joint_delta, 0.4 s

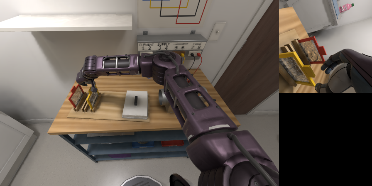R joints 92 14 -97 80 62 -47 2, 622 72 178, 46 -20 -87, 39 92 0, 29, tips 12 19 104, 19 60 105, 5 60 105, -8 34 56, -18 33 50. Torso joints 697. Base. Camera 127 -28 568, 64 -23 -73, -34 -94 0

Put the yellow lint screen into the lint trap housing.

R495473502470492497504500t500499500i500500500m500500500r500500500l500500500 B500500500
